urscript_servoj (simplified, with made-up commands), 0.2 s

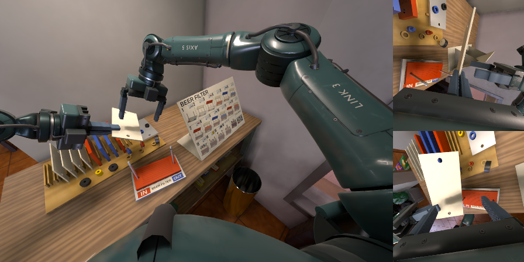R joints 109 4 -107 62 -42 70 28, 506 90 243, -14 44 -89, 33 -82 -46, 103. L joints 100 73 -100 121 -70 33 59, 465 166 234, 43 -71 -55, 14 -55 82, 3. Torso joints 418. Base. Camera 111 -18 502, 73 -16 -67, -21 -98 0
right: servoj([1.9108, 0.0766, -1.8741, 1.0879, -0.7328, 1.2241, 0.4822])
right: rq_move(15)
left: servoj([1.7505, 1.2819, -1.7530, 2.1108, -1.2218, 0.5806, 1.0310])
left: rq_move(249)
set_torso([0.418])
set_base([0.000, 0.000, 0.0000])

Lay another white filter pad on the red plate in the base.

right: servoj([1.9277, 0.0882, -1.8750, 1.0853, -0.7114, 1.1944, 0.5897])
left: servoj([1.7144, 1.2612, -1.7409, 2.1205, -1.1966, 0.5096, 1.0013])
left: rq_move(254)
